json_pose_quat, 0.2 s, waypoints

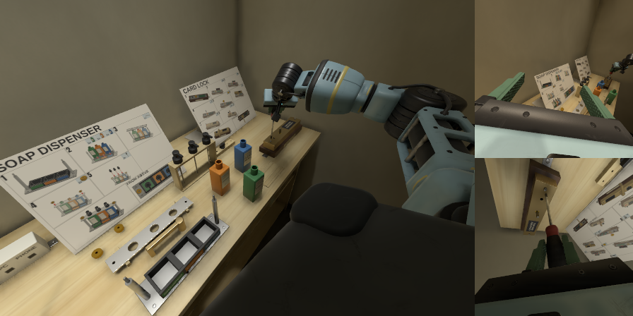R 562 -631 220, 45 -47 -76, 72 69 0, 31. L 474 283 421, 76 -65 -7, -65 -75 -14, 110. Base. Head -43 41. Camera 167 -58 560, 55 -51 -66, -68 -73 0
{"right": {"position": [0.562, -0.631, 0.220], "rotation": [0.318, 0.366, 0.864, -0.137], "gripper": 0.031}, "left": {"position": [0.474, 0.283, 0.421], "rotation": [0.191, 0.667, -0.299, 0.655], "gripper": 0.110}, "base": [0.000, 0.000, 0.000], "head": [-0.750, 0.718]}

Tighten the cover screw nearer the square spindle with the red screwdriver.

{"right": {"position": [0.562, -0.630, 0.217], "rotation": [0.308, 0.400, 0.851, -0.147], "gripper": 0.000}, "left": {"position": [0.474, 0.284, 0.421]}, "head": [-0.748, 0.718]}
